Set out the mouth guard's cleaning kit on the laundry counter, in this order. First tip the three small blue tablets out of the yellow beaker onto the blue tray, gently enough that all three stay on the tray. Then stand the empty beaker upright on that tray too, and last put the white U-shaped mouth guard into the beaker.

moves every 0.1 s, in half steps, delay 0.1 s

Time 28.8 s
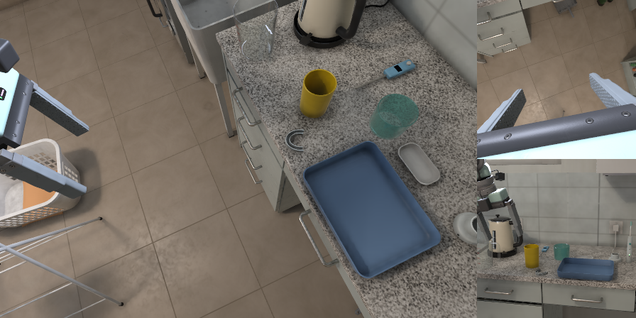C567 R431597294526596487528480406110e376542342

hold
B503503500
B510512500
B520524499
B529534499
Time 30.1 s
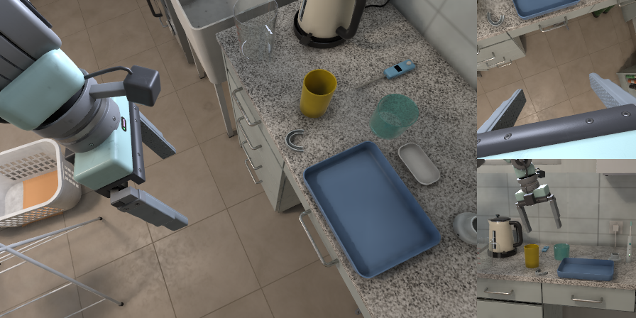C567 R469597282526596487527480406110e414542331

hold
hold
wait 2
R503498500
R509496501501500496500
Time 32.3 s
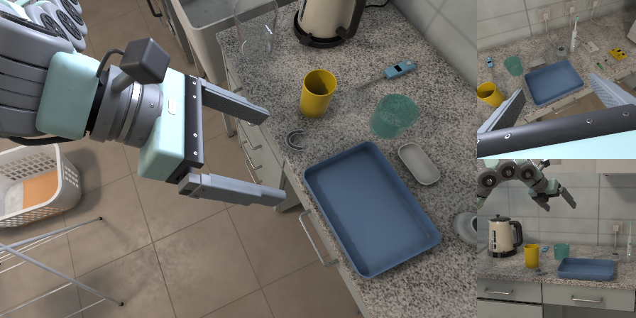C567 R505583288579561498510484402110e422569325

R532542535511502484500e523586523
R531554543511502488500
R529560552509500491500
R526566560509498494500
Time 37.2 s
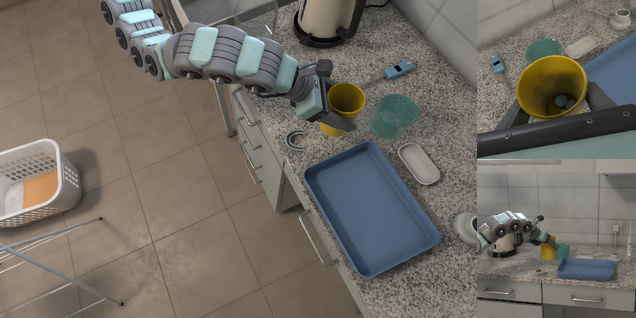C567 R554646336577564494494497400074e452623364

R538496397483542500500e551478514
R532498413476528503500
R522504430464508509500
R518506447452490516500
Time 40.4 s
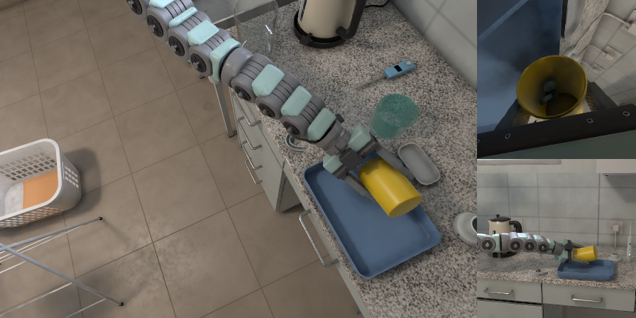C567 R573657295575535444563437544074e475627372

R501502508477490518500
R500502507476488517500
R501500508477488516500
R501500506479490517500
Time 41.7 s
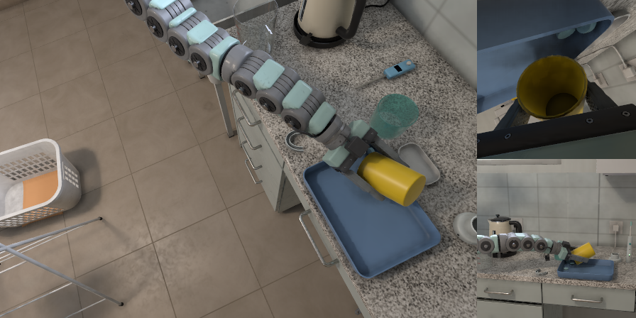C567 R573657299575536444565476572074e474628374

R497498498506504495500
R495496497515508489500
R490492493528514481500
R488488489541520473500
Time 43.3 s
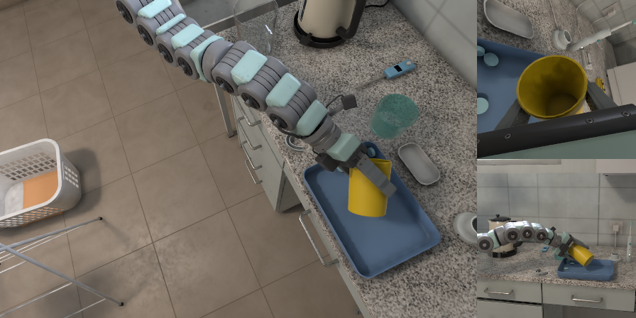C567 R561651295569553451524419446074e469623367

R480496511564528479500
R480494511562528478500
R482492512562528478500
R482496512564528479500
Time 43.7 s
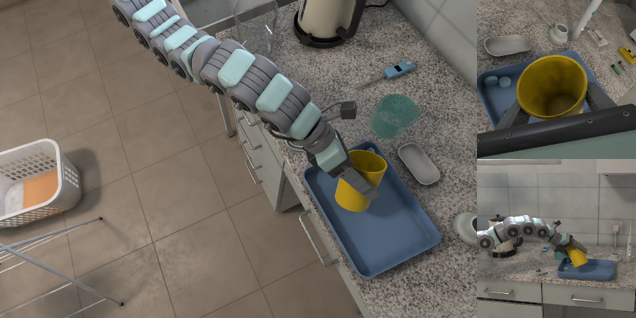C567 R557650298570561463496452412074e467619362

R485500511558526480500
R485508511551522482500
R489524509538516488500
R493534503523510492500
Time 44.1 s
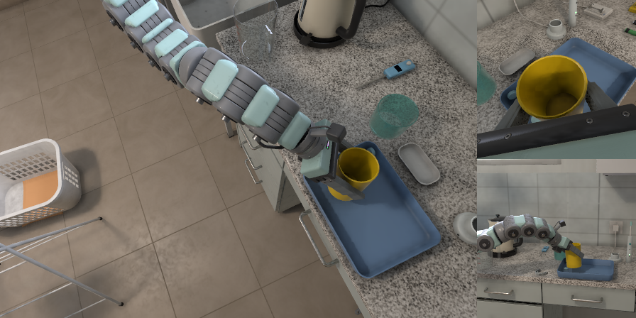C567 R553652300573564476473495404074e462618357

R499538502511504495500
R499536502
R499524502
R499512502500500500530
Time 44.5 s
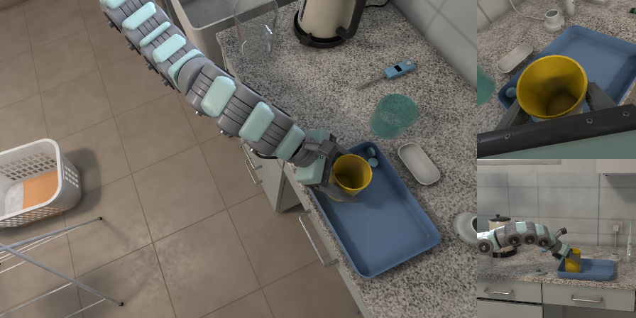C567 R553659300574564478472500404074e461620356

hold
hold
hold
hold
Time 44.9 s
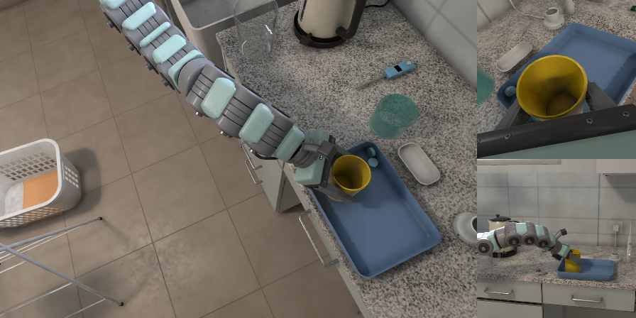C567 R553659300574564479472500404077e461620356

hold
hold
hold
hold
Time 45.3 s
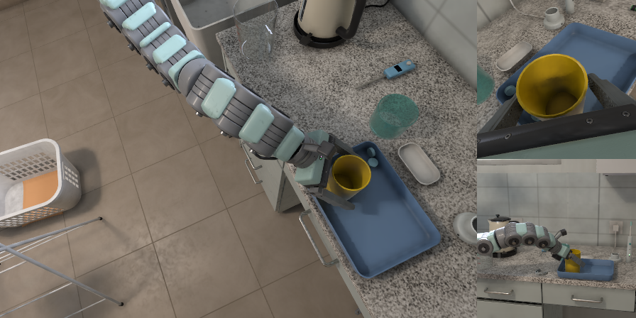C567 R553659300574564478472500404104e461621357

hold
R489492502
R477482506
R460468511e469508503
R450454516e459508503
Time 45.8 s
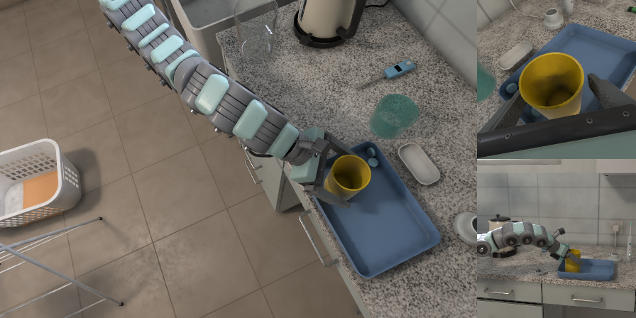C567 R549657301574564478471500404104e459622357

R439450521e455506508
R433454526502502501460e455506512
R435468537502504501460
R437492548502506504460
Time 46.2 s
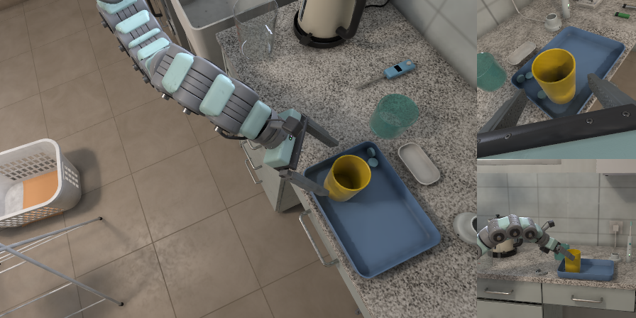C567 R536646306574563476470499405104e449624360

R436516563502510504500
R438534571504512505500
R439542577505512503460e474548592
R443542575503514502460e487544608
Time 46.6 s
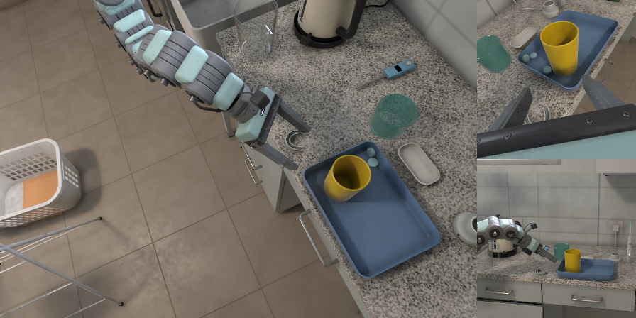C567 R522650320570565471462499407082e441631373

R442542572503514502460e491536614
R448536564502512501460e489528607
R461526546499510502500e493518583
R474520530500506503500e501508557
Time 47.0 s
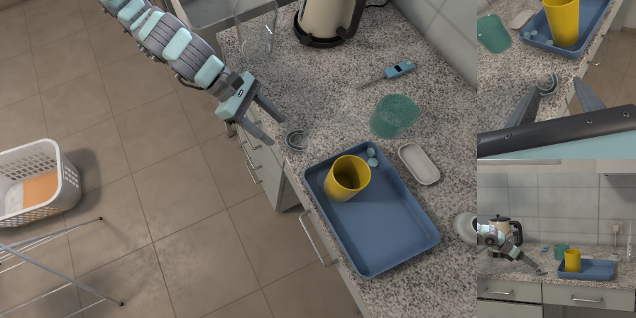C567 R510657335567566465453500411053e438640396

R488510514e504502529
hold
R500500500500502500500
hold
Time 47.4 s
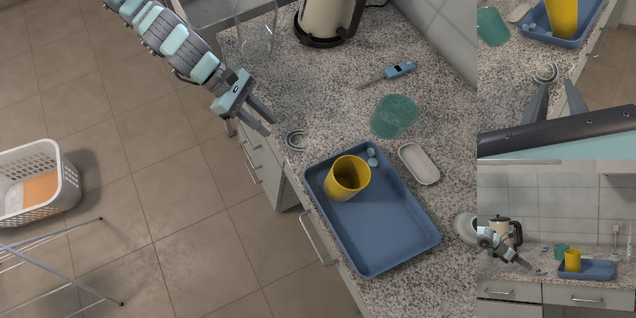C567 R508659337566566464452500412029e438641404

R500500500
hold
hold
R512504494
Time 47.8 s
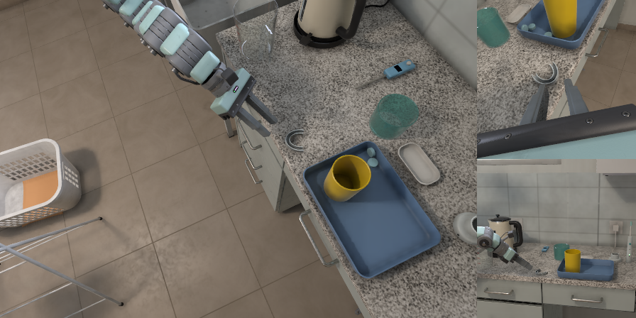C567 R508659337565566463451500413029e438641404

R526510487500498500500
R543516477e537494489
R554526472e548492487
R556530473
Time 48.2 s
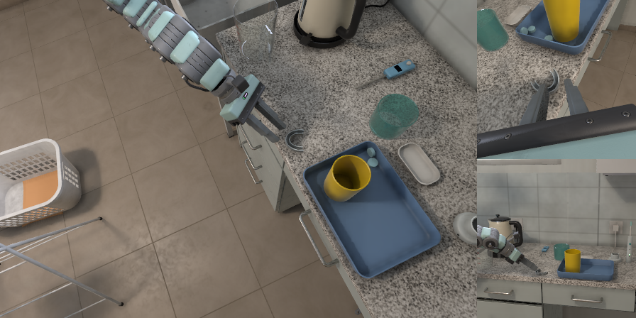C567 R515662333566566464452500412029e442640402

R546530473
R531530483500500500500
R519528491500500500480
R508520496
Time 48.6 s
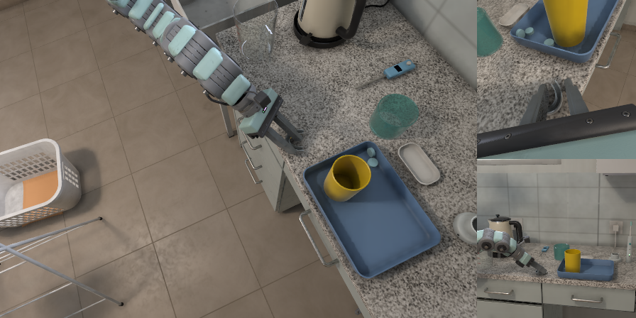C567 R524668328566567464452500412029e449640398

R503512500
hold
R500502500
hold
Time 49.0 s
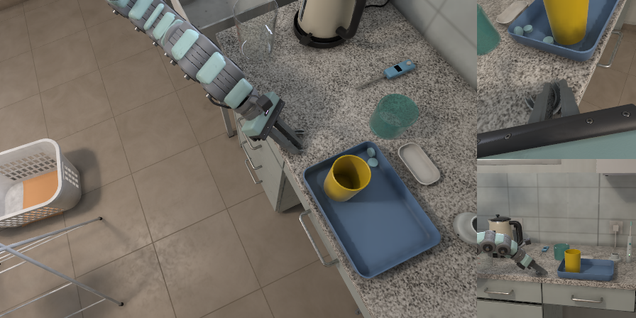C567 R525670328566566464452500412013e449641398

hold
hold
R500502500500500500490
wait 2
R500490500499498502500
R500474500495494504500
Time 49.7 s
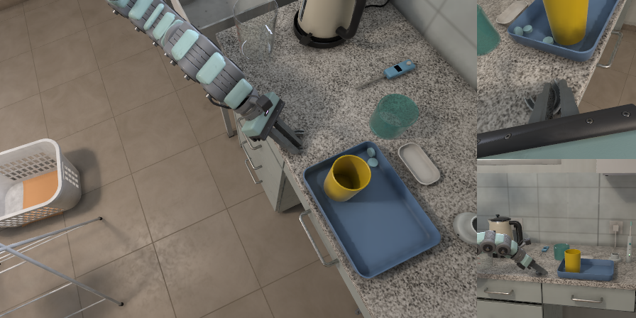C567 R525670328566566464452500412013e449641398

R504450498487486508500
R506430495478476514500
R514414488472468519500e512460445
R518412481467464523500e514452432
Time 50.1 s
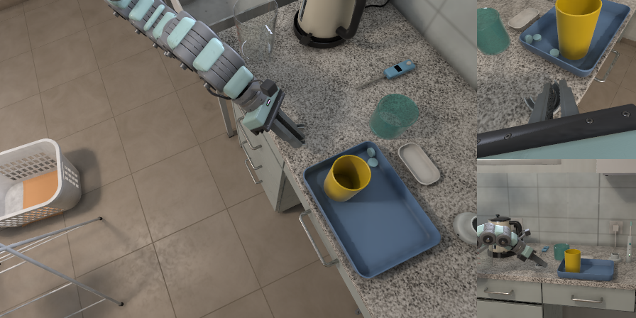C567 R525658327565567464464485408012e450637395

R522414479464460524500
R523416477464460524500
R527422472464460524500
R534430465466462525500
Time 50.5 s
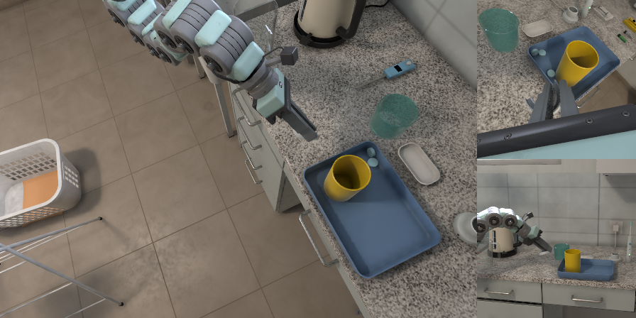C567 R530640323563568464496457410012e454626381

R549450451467464523500
R561466440466464520500
R567480432467466519500
R566488434469468517500
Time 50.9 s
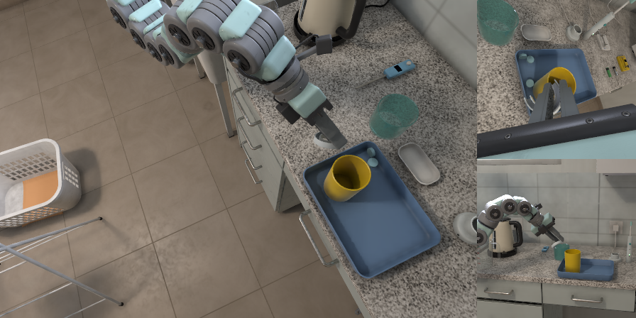C567 R541630311561571464529438427012e462613367

R554492447475476512500
R533496467483486507500
R516498484490494503500
R505500496
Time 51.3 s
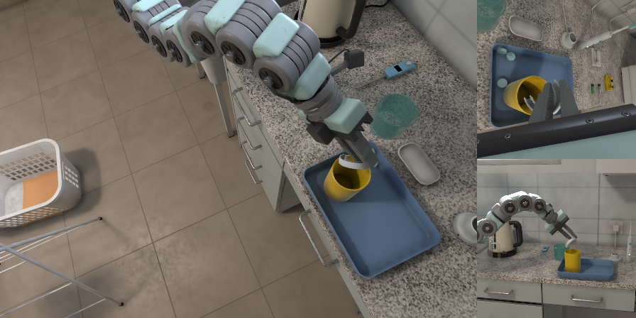C567 R551629301560571463545432443012e470604359

hold
hold
R500508500
R500518500
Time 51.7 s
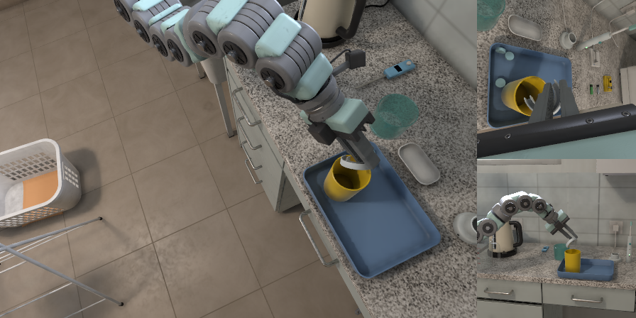C567 R552629301560570463545431443012e470604360

R500530500
R501538498
R501546498
R500548500501502498500
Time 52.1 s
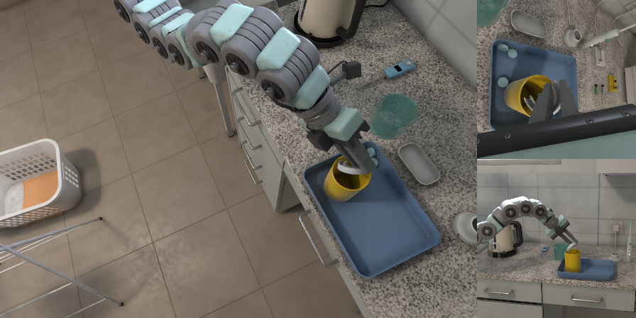C567 R552636301560571463545431443012e469607360

R499546502
R500540500
R500530497
R498524499
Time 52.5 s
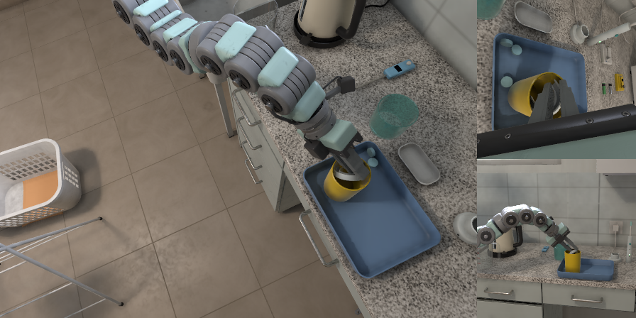C567 R552645301560571463544432442012e468612362

R498516499
R500510500500500500510
R500502500500500500504
hold
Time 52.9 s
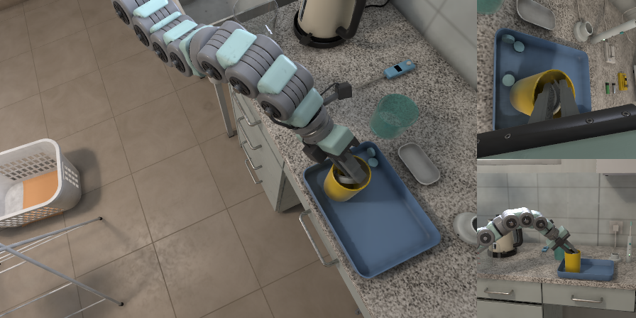C567 R551648300560571463544432442012e468614362

hold
hold
hold
hold
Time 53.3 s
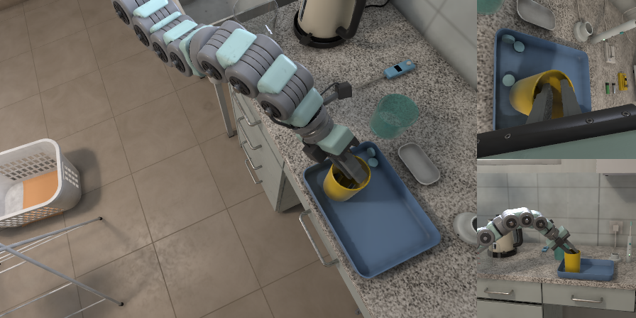C567 R551648300560571463544432442016e468614362

hold
R499494502
R496488502500500500507
R491476506
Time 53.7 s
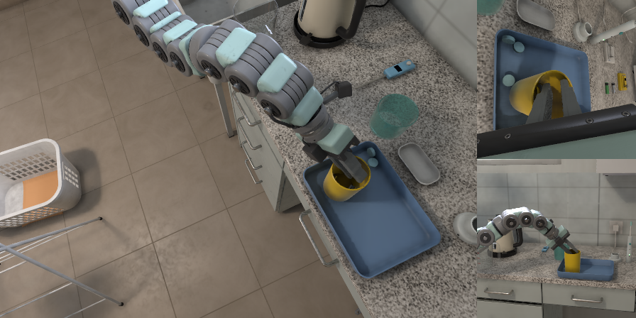C567 R551647301560571463544432442016e468614362

R484466509500500500540
R475452514500500500540
R466438520500500500540e479482492
R456432528502500501540
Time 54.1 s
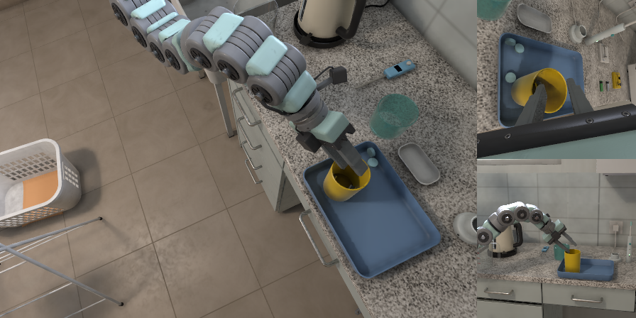C567 R547639303560570462544431442040e466613363

R447426531500500500540
R444428534502498501540
R445436533502498501537
R460450523
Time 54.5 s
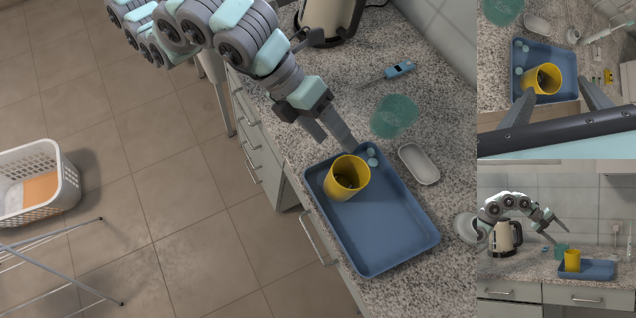C567 R535623311561570462544431443076e459609363

R473468518502500504500
R487484508
hold
R500500500
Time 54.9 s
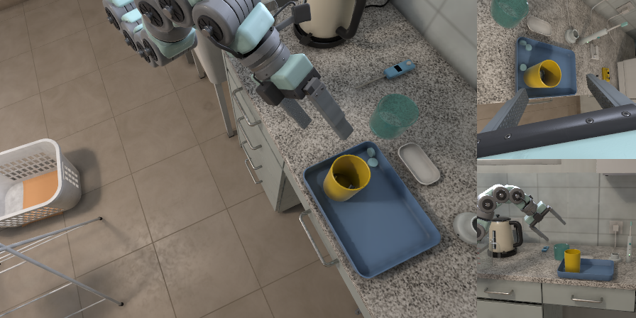C567 R530617314560571462544431442100e457606363

hold
hold
hold
hold
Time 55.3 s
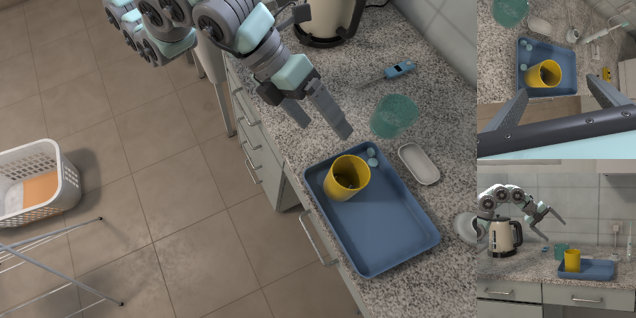C567 R530617313560571463545432442100e457606362

hold
hold
hold
hold
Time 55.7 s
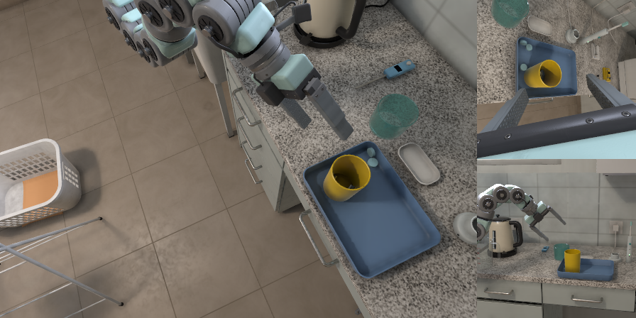C567 R530617313560571463545432442100e457606362

hold
hold
hold
hold
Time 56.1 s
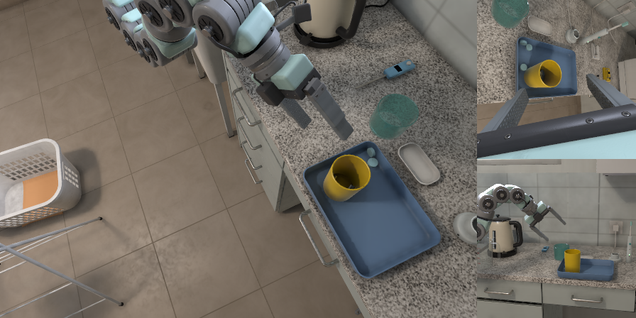C567 R530617314560571463545432442100e457606362

done
